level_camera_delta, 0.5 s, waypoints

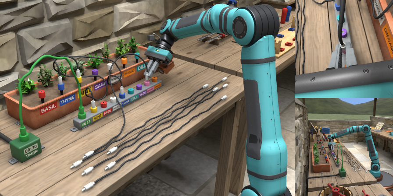R 9 641 1463, -46 69 -56, -78 0 63, 10. Camera 1527, 0 46 89, 100 -1 0

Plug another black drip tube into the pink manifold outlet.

R497528496505500496490
